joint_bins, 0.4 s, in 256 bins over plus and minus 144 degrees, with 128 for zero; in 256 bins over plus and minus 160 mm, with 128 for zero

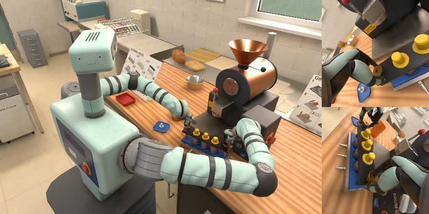R joints 56 69 -61 94 114 -57 -14, 505 -253 123, -1 -1 -100, 54 84 -2, 19, tips 13 18 104, 12 63 106, 5 36 54. L joints 84 20 -82 92 84 -112 146, 476 -32 126, -1 0 -100, -95 -31 0, 18, tips 14 -18 105, 12 -62 105, 5 -37 54. Torso joints 346. Base. Camera -247 -559 870, 58 58 -57, 70 -71 -1

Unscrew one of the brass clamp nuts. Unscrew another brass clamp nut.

129 129 125 141 91 119 199 69 128 127 128 128 127 128 128 127 133 123 138 132 134 116 159 76 67 127 129 128 128 128 128 128 128 132 126 128 128 128
